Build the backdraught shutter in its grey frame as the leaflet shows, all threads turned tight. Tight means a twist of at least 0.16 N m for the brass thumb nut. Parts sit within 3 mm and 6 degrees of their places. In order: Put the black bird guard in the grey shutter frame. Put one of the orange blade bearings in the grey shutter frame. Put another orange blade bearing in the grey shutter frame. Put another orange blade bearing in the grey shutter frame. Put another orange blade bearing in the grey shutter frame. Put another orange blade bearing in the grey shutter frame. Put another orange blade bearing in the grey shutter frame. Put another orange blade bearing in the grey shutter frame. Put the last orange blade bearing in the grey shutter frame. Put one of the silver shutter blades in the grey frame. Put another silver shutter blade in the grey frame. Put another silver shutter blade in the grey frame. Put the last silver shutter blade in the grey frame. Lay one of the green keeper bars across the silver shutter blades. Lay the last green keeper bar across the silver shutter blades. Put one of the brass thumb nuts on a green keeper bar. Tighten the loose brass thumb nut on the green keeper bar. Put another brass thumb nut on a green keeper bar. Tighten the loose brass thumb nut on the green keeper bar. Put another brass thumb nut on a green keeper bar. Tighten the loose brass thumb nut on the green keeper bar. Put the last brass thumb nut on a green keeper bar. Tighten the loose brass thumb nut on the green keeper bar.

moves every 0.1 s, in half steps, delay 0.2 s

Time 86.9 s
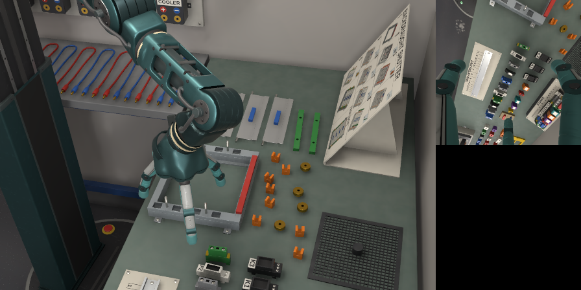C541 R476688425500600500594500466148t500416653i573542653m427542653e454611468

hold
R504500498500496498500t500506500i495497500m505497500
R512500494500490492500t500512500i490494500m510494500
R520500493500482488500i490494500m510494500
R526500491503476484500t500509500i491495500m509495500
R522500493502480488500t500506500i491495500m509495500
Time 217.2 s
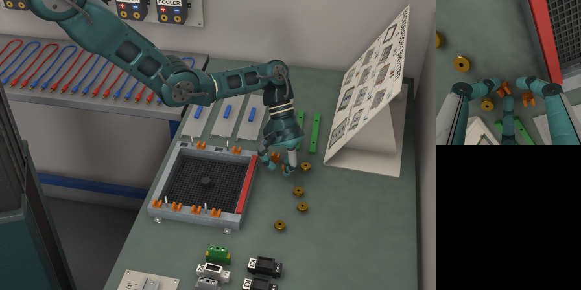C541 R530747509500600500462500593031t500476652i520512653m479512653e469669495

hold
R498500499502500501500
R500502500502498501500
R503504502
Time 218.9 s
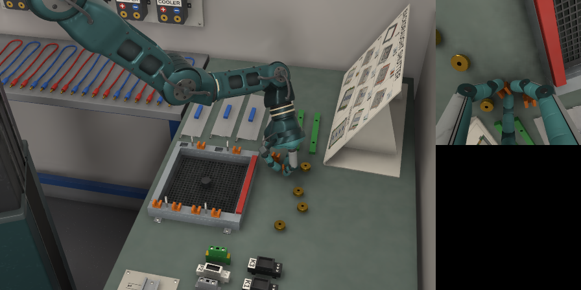C541 R531748509500600500462500592014t500483652i511506652m486508652e470668495

R500472500m507496497
R498450499
R498428499i498499499
R494422498500506500500t500507497i497498498m508495496
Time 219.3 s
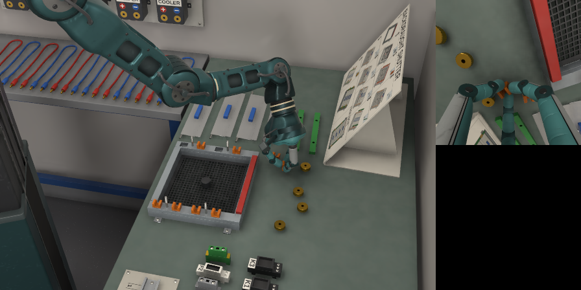C541 R531743509500600500462500592011t500484652i508505650m487508652e469669494

R484434499500516500500i497498499
R478456500499524502500
R477480498499528502500
R478496500500524500500
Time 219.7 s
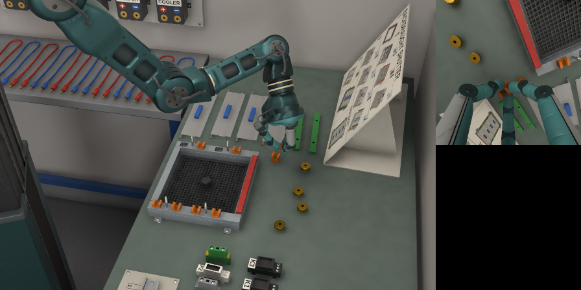C541 R529728509501600501469499595010t500484652i508505650m487507652e466671493

R484500499502518501500
R490500498500512503500
R496500499
hold
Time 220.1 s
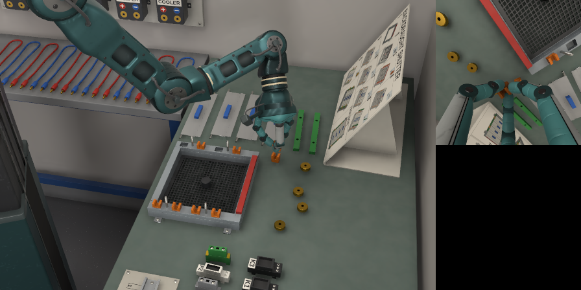C541 R524727509500600501485499599010t500484652i508504650m487507652e464672493

hold
hold
B496500505
B485500519
B471499540
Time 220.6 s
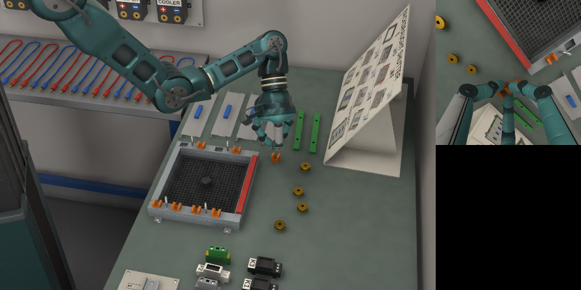C541 R524727509500600501486499599010t500484652i508504650m487507652e465672493

R490496500 B460497561
R486494502500500497500 B455496568
B458497562
B467497548
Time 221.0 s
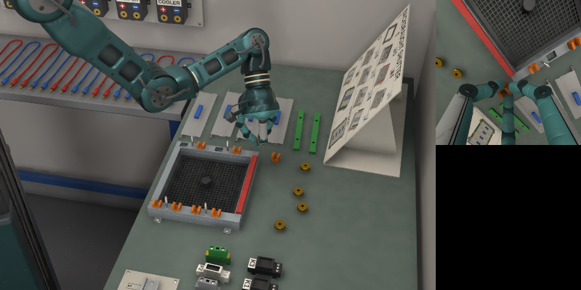C541 R511728516499600501478499598010t500484652i508504650m487507652e452672495

B482498529
R516506499
R514506501
hold
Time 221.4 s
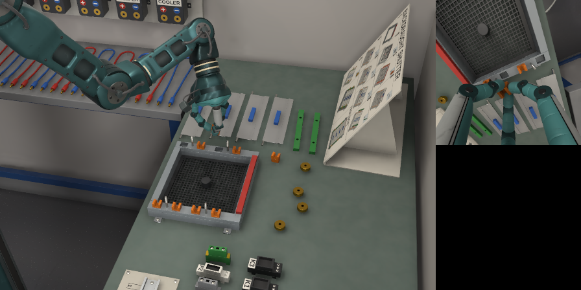C541 R486726526501600501465500594010t500484652i508504650m487507652e433672498

hold
hold
hold
hold
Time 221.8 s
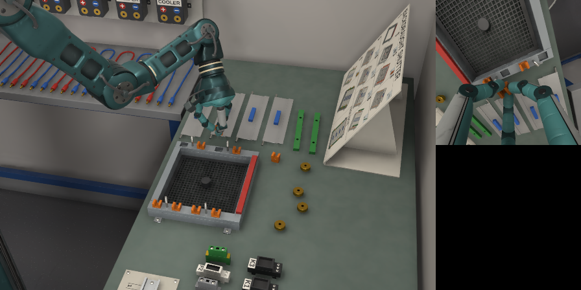C541 R489727527499600500465499594010t500484652i508504650m487507652e434672498

hold
hold
B500500500
R497508500499506499500
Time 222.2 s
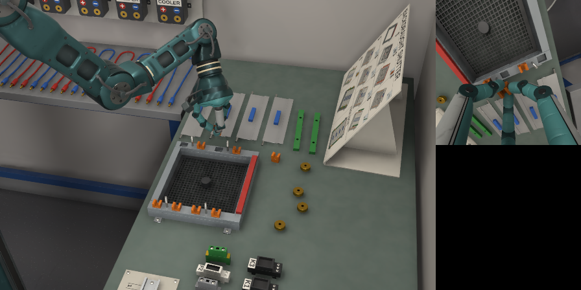C541 R488727526500600501465499594010t500484652i508504650m487507652e433672497

R499518499496514496500
R501534501494514497500
R503546503496510498500
R501548501
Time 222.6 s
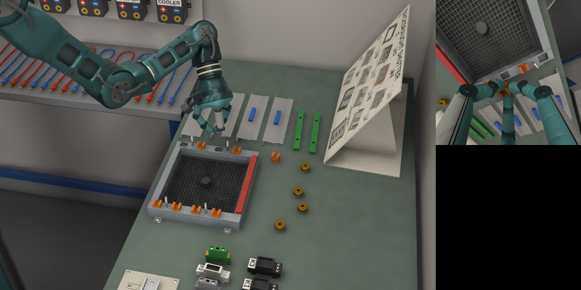C541 R488729526501600499470501595010t500484652i508504650m487507652e434671498

R500540500
R500522500i497500498m507495496
Ri497500498m507494496
Ri497500499m507494497
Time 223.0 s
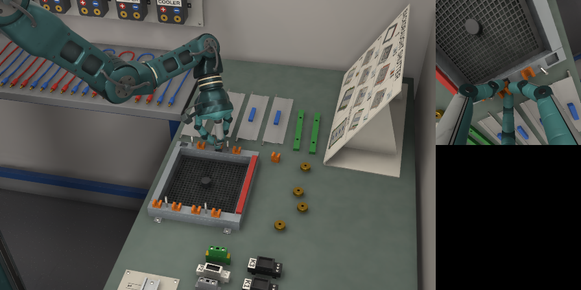C541 R488739526501600497474503596010t500484652i508504650m487507652e435670500

Ri497500499m507494496
Ri497500499m507494496
R499502499500502497500i497500499m507494496
R497506497499502496500i497500499m507494496
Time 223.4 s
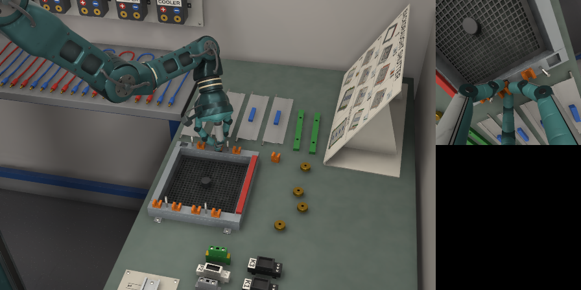C541 R488740526502600497474503596010t500484652i508505650m487507652e436669500

R497508497499500496500i497500499m507494496
R499508499i497500499m507494496
R500506500i497500499m507495496
Ri497500499m507495496
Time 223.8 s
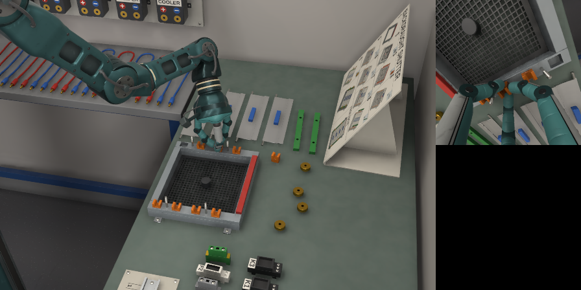C541 R488741526504600497475504597010t500484652i508505650m487507652e435670500

Ri497500499m506495497
Ri497500499m506495497
Rt500505498i498500499m505496497
Rt500502499i499500500m502499499
Rt500499500i501500500m499500500
Rt500499500i501501500
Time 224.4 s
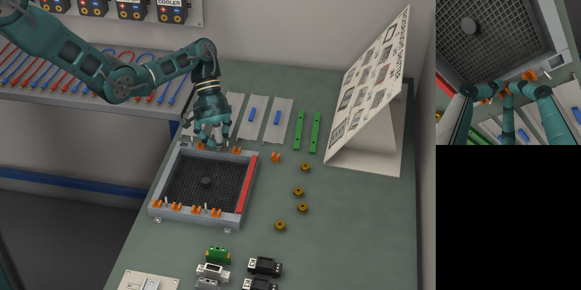C541 R488741526505600497475504597010t500484652i508504650m487508652e435670500

Rt500498500i502501500m498501500
Rt500497500i503502500m498501500
Rm498501500
Rm498501500
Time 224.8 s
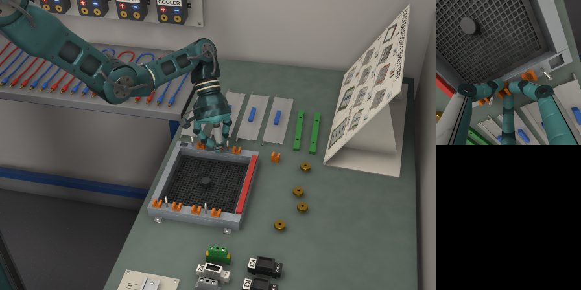C541 R488741526504600497474504597014t500482652i509505650m485508652e435670500

R501498499t500501500
R501486499501500501500t500501500
R501474499503500503500i504502501
R504476499504498504500t500499500i505503502
R507484496505496506500
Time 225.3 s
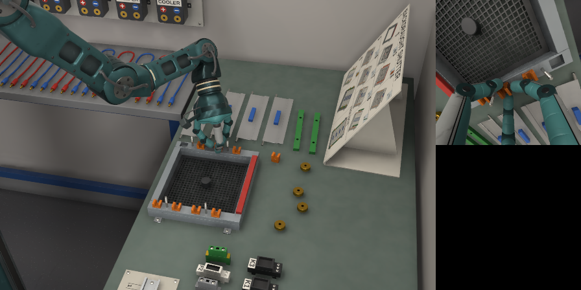C541 R488740526504600497475504597018t500481652i511507650m483510652e435670500

R506492497504498504500
Ri502501501
hold
hold
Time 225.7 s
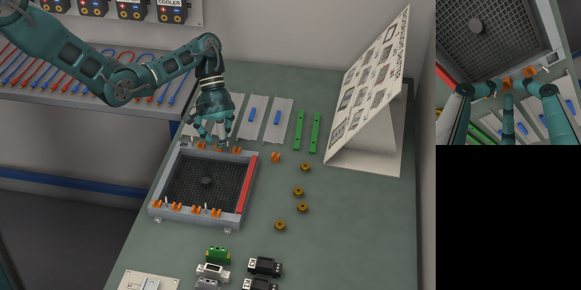C541 R489736525501600500473500596022t500480652i516509652m483510652e435671498

Rt500504500i496498500m503498500
hold
Rt500504500
Rt500504500i496498500m503498500
Rt500504500i496498500m503498500
